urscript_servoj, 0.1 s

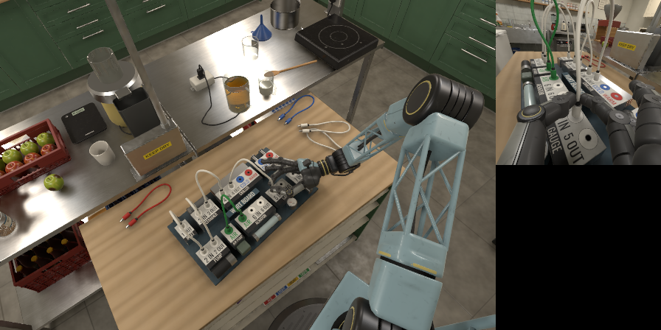R joints 74 68 19 103 53 68 -74, 537 -301 98, 58 78 -23, 81 -59 5, 2, tips 0 -15 175, 30 95 176, 0 11 178, -30 95 176. Torso joints 653. Base. Camera 194 151 1087, 40 -38 -83, -76 -65 -7
servoj([1.2898, 1.1805, 0.3254, 1.8000, 0.9225, 1.1911, -1.2892])
rq_move(251)
set_thumb([0.000, -0.015, 0.175])
set_index([0.030, 0.095, 0.176])
set_middle([0.000, 0.011, 0.178])
set_ring([-0.030, 0.095, 0.176])
set_torso([0.653])
set_base([0.000, 0.000, 0.0000])

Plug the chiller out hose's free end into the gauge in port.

servoj([1.2864, 1.2055, 0.3217, 1.7818, 0.9195, 1.1828, -1.2961])
rq_move(255)
set_thumb([0.000, 0.017, 0.158])
set_middle([0.000, -0.036, 0.145])
set_torso([0.652])
set_base([0.000, 0.000, -0.0001])
